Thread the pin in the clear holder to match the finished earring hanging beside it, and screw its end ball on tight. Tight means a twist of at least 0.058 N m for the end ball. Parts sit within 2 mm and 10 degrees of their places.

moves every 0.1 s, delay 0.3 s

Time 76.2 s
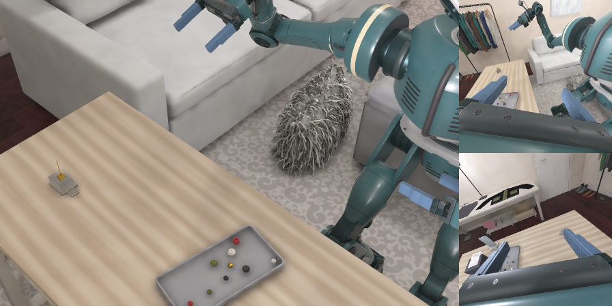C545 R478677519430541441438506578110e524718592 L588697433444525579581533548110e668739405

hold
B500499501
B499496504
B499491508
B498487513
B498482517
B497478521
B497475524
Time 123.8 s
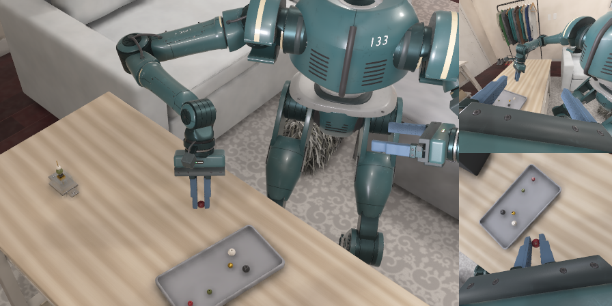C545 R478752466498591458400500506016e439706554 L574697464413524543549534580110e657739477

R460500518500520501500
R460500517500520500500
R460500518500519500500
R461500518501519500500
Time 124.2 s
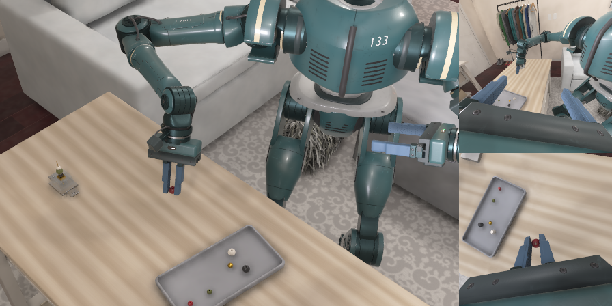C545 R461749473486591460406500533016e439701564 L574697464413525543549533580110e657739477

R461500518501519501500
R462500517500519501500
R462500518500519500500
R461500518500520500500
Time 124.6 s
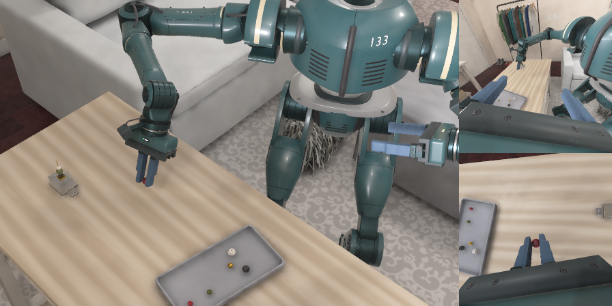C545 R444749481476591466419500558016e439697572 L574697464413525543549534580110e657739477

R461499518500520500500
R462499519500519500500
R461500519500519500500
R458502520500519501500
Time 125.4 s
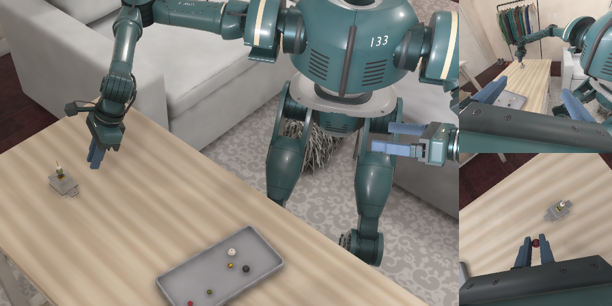C545 R411749496461591484462500593016e440693579 L574697464413525543549533580110e657739477

R477505511500504501500
R488503505500502501500
R496501502
hold
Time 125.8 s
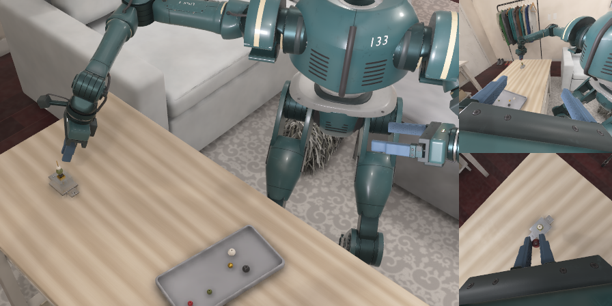C545 R395752504460591490477500597016e441693579 L574697464413525543549534580110e657739477

hold
R494501499
R489503498
R489504497
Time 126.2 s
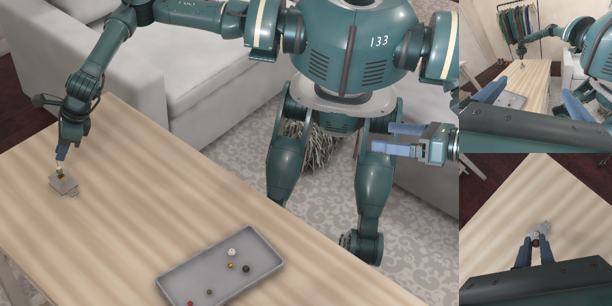C545 R393752505459591491478500598016e441693579 L574697464413525543549533580110e657739477

R493503498
R496503500
R499503500
R500504500
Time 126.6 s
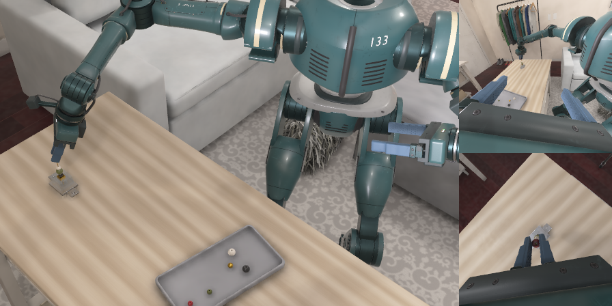C545 R389754504459591491478500598016e440694577 L574697464413525543549533580110e657739477

R500505500
R500508499
R500510499
R500510499
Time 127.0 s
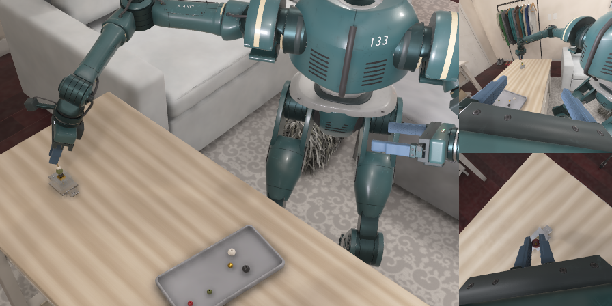C545 R389755504459591491478500598016e440695577 L574697464413525543549533580110e657739477

R500509500
hold
R500502500
hold
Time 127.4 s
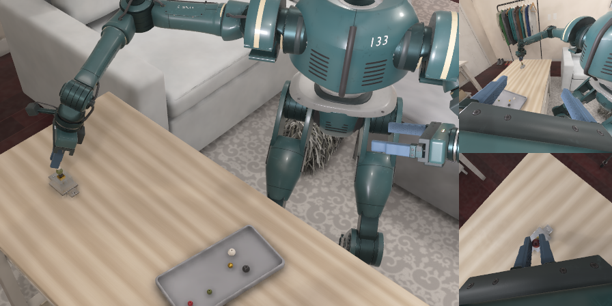C545 R389759503459591491478500598016e440695576 L574697464413525543549533580110e657739477

hold
hold
R500500500500500500510
hold
hold
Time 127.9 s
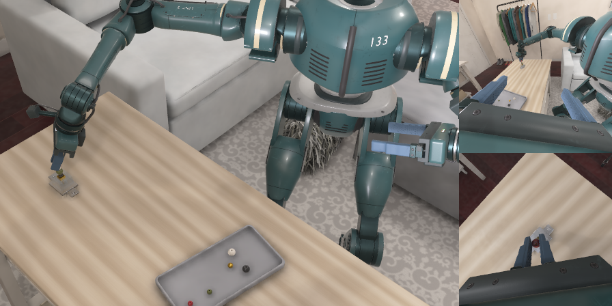C545 R389760503459591491478500598016e440696576 L574697464413525543549534580110e657739477

hold
R500494500
R500485500
R506476496500497499495
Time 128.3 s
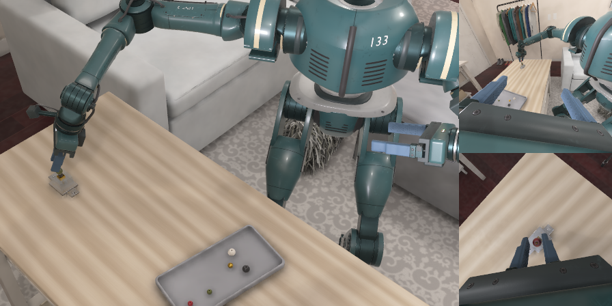C545 R389760503459591491478500598026e440696576 L574697464413525543549533580110e657739477

R517472489501492498500
R530478481502488497500
R540492476503484496500
R545502473503482496500
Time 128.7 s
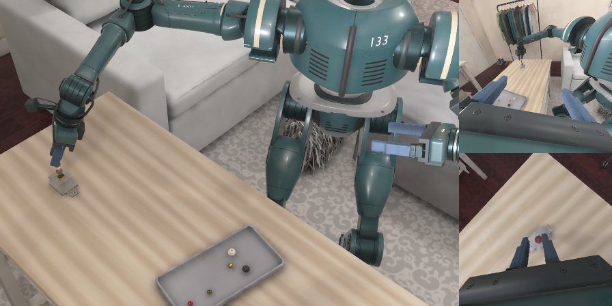C545 R392751501461591489473500596026e440694577 L574697464413525543549534580110e657739477

R546505472503481495500
R546505472503481495500
R546505472503481495500
R546505472503481496500
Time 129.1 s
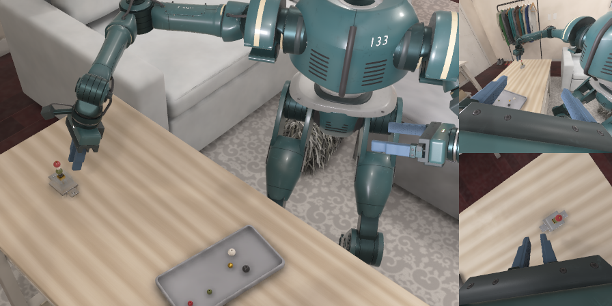C545 R409750491469594485450498587021e439697573 L574697464413525543549533580110e657739477

R546504473502481496500
R547504473502481495500
R547505473503481495500
R546505473504481496500e503513467
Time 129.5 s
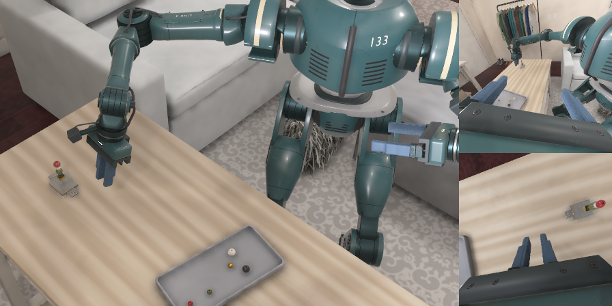C545 R429752479479596482428498569021e439702564 L574697464413525543549533580110e657739477

R546505474505481498500e505512464
R545504474505482499500
R546505474505481499500
R545504474505481498500
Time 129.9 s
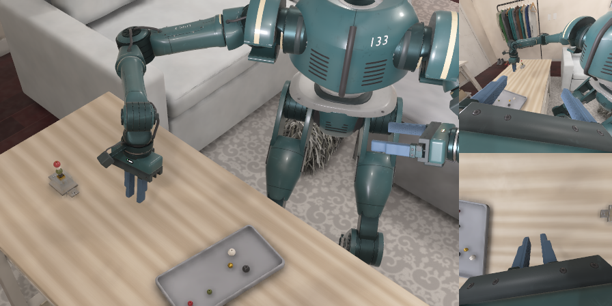C545 R448754468490598483412499547021e440708551 L574697464413525543549534580110e657739477

R546504474505481498500
R546504475505482499500
R545505475505482499500
R544506475505481499500
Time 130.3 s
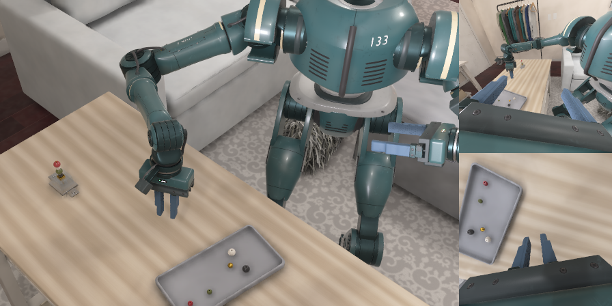C545 R468756458496599489402498521021e446713533 L574697464413525543549533580110e657739477

R545510475505481499500
R541518477504482499500
R536528480503484499500
R525532486503488500500
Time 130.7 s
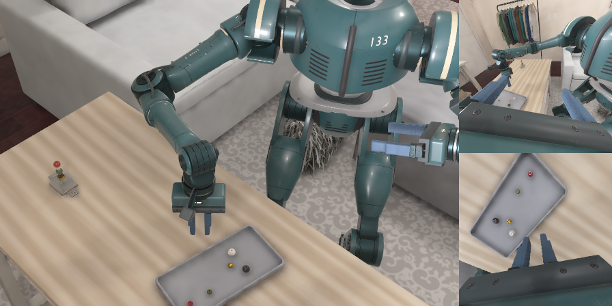C545 R486759447499600496400499494021e456716516 L574697464413525543549533580110e658739477

R515527492502493500500
R506517496500497500500
R501508499
hold
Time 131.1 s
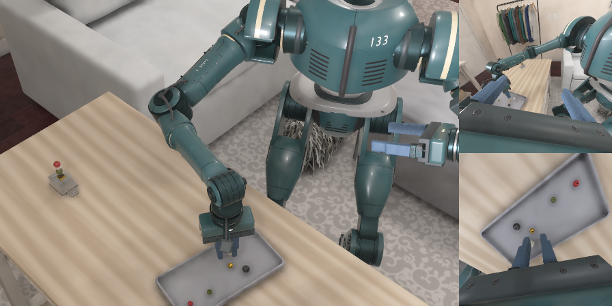C545 R498770441500600500403500476021e465720507 L574697464413525543549533580110e658739477

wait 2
R501505500
R502510500
R502512500
R501510499
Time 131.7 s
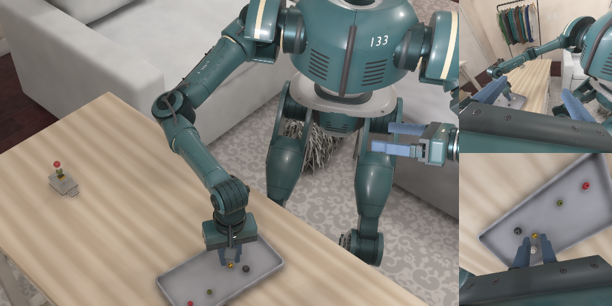C545 R498772440500600500403500475021e466721508 L574697464413525543549534580110e658739477

R500508500
R500505500
hold
hold
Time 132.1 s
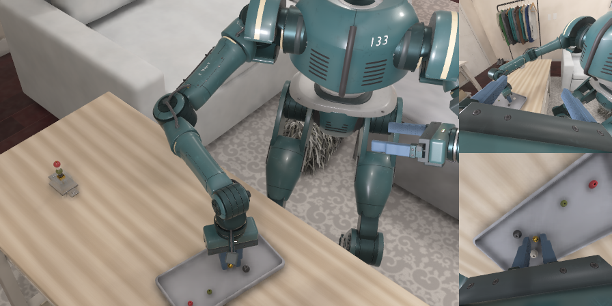C545 R499777440500600500403500475021e467723508 L574697464413525543549533580110e658739477

R500500500500500500495
hold
R500500500500500500495
hold
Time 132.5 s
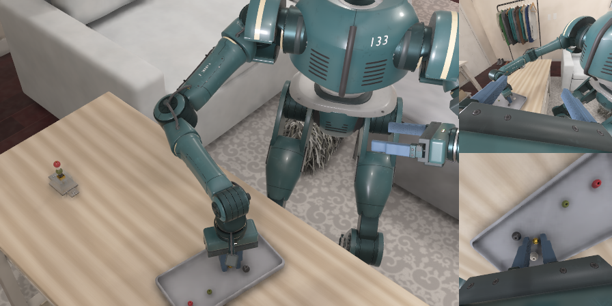C545 R499778440500600500403500475020e467723508 L574697464413525543549533580110e658739477

R500500500500500500496
hold
R500499500
R500495500
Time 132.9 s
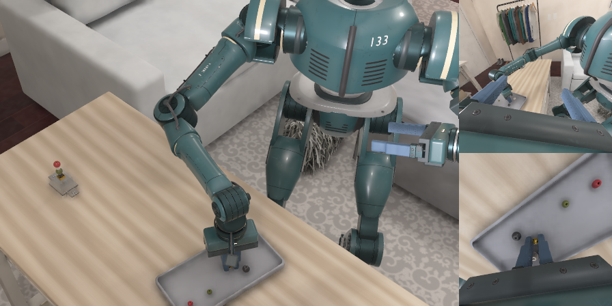C545 R499778440500600500403500475012e467723508 L574697464413525543549534580110e658739477

R500490500
R500485500
R500482500
R500487500
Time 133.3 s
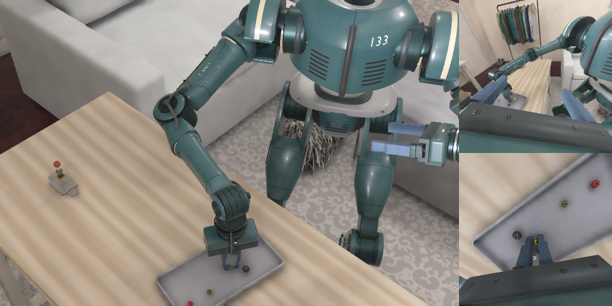C545 R499776440500600500403500475012e467723508 L574697464413525543549533580110e658739477

hold
R500500500
hold
R499499500500499500500
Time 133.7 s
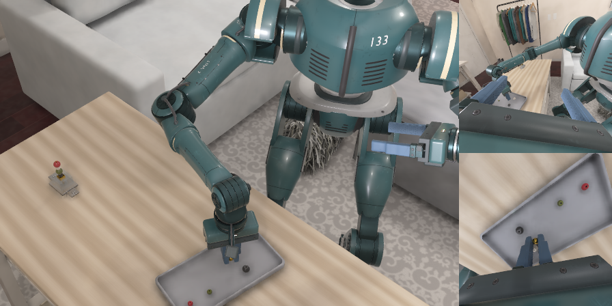C545 R499771440500600500403500475012e466721507 L574697464413525543549533580110e658739477

R493494504500497500500
R486486508500494500500
R477477513500489500500
R470471517500485500500
R464471520500483500500
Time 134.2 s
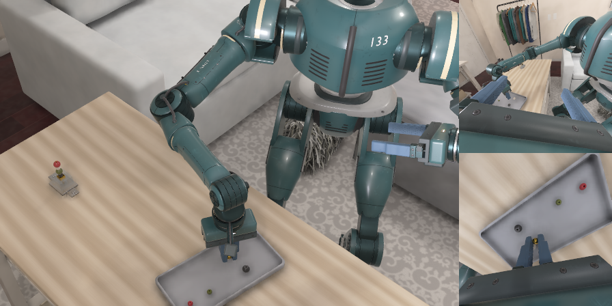C545 R496768442500600500404500471012e464719509 L574697464413525543549533580110e658739477

R461473522501482500500
R461479522501481500500
R462484522501481500500
R463490522500481500500
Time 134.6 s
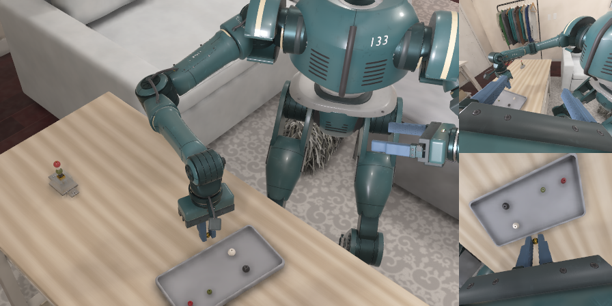C545 R482756450500600500414500449012e454713518 L574697464413525543549534580110e658739477

R463494522500481500500
R462498522500480500500
R463500521500480500500
R464500520500481500500
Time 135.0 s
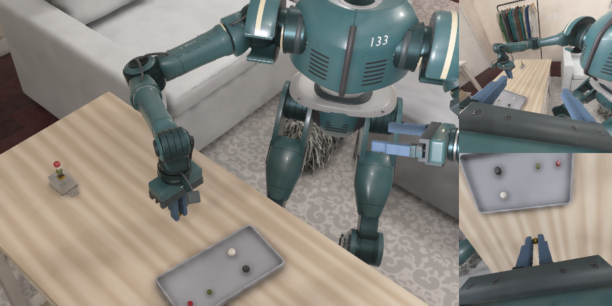C545 R466751459500600500431500428012e446709530 L574697464413524543549533580110e658739477

R463500521501481500500
R463500521501481500500
R463500521500481500500
R464500521500481501500
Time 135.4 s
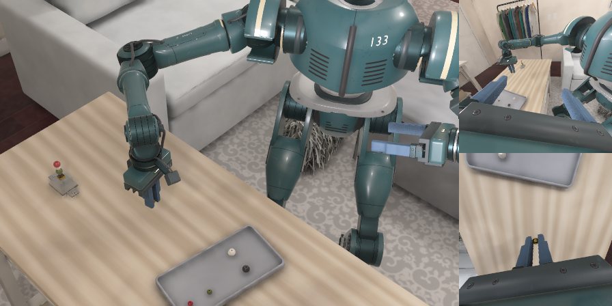C545 R451751468500600500454500411012e442706541 L574697464413525543549533580110e658739477

R464500521500480501500
R463500521500480500500
R463500521500481500500
R463500522500481500500
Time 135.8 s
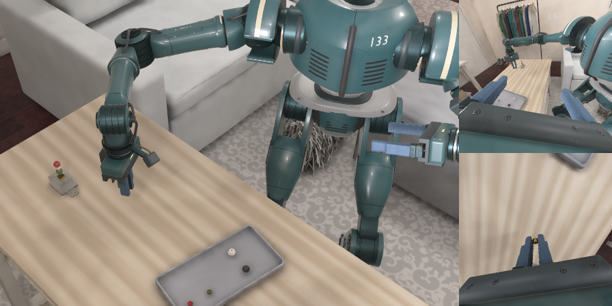C545 R435751477500600500480500402012e440704551 L574697464413525543549534580110e658739477

R464499521500480500500
R464499521500480500500
R464500521500481501500
R460502523500481501500
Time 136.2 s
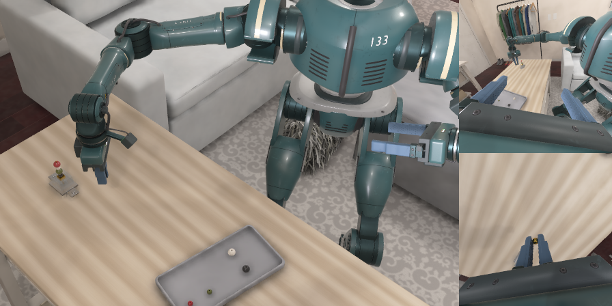C545 R420751486500600500508500400012e439702557 L574697464413525543549534580110e658739477

R457503525501482500500
R456505526501484500500
R459507524500487501500
R468507519500492501500
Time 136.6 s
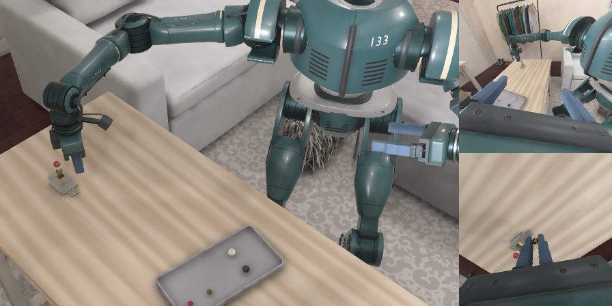C545 R403751495500600500535500406012e439701560 L574697464413525543549534580110e658739477

R478505513500495501500
R490503506
R497501502500499500500
hold
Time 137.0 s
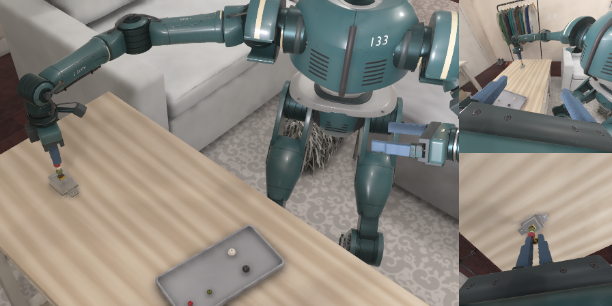C545 R389754503500600500547500412012e439701559 L574697464413525543549533580110e658739477

hold
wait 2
R503501500
R505501501
R504502502
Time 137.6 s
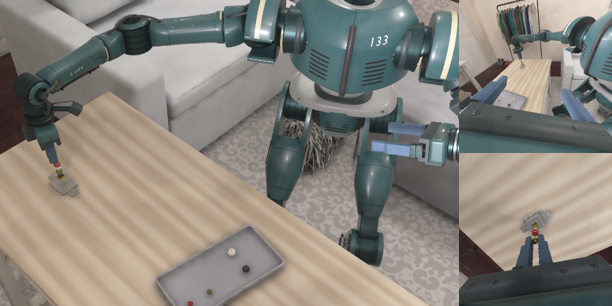C545 R388754504500600500548500412012e439701559 L574697464413525543549533580110e658739477

R502502501
R501503500
R501503500
R500503500
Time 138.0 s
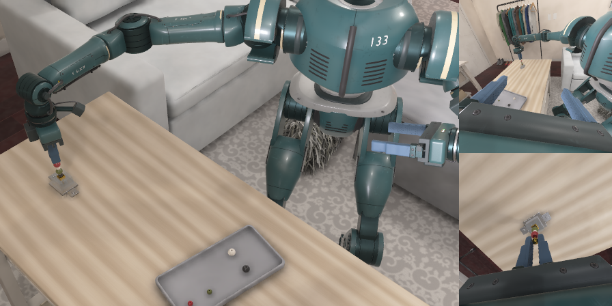C545 R390755504500600500548500412012e439701561 L574697464413525543549534580110e658739477

R500503500
R500503500
R500503500
hold
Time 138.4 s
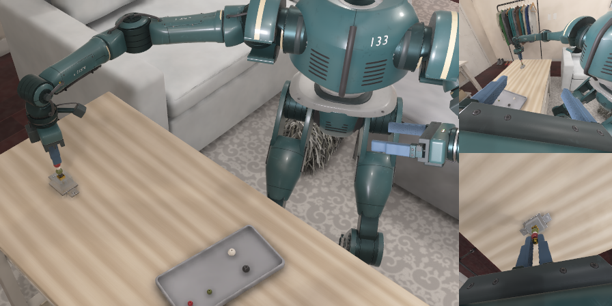C545 R390756504500600500548500412012e439701561 L574697464413525543549534580110e658739477

R500500500500504500500
R500499500500522500500
R500500500500543500500
R500500500500554500500
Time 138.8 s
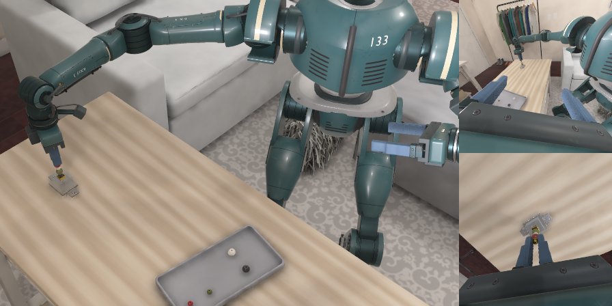C545 R390757504500600500547500412012e439702561 L574697464413525543549533580110e658739477

R501500500500555500500
R501500500500555500500
R500500500500555501500
R500500500500556500500
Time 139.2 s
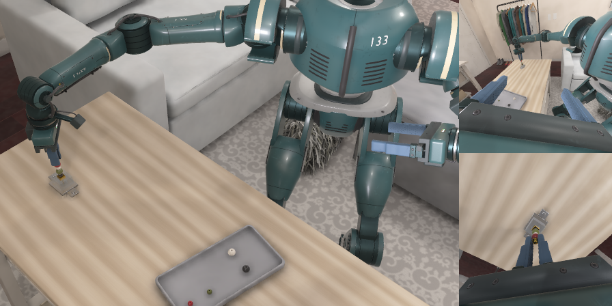C545 R390757504500600500488500401012e439702561 L574697464413525543549533580110e658739477

R500500500500555500500
R500500500500555500500
R500500500500556500500
R500500500500556500500e500497501
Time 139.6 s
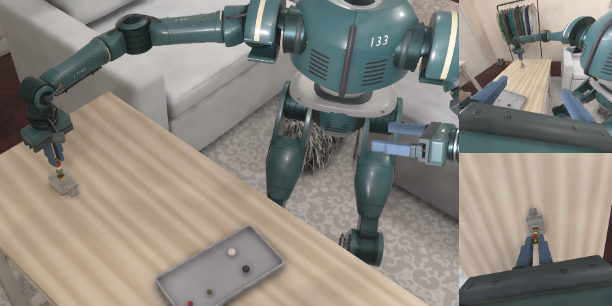C545 R390757504500600500421500439012e439702561 L574697464413525543549533580110e658739477

R501500500500555500500
R501499500500556500500
R500500499500556500500
R500500499500556500500
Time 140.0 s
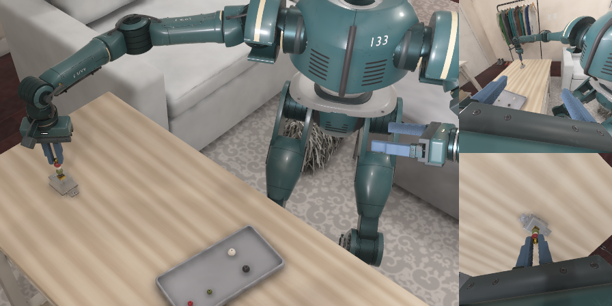C545 R390757504500600500401500515012e439701561 L574697464413525543549533580110e657739477

R500500499500555500500
R500500500500555500500
R500500500500556500500
R500500500500556500500
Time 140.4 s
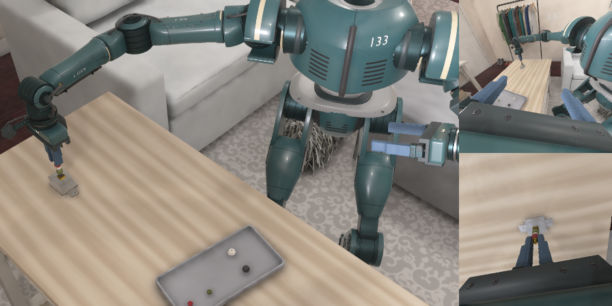C545 R390757504500600500442500582012e439702561 L574697464413525543549533580110e657739477

R500500500500556500500
R500500500500556500500
R500500500500556500500
R500500500500555500500
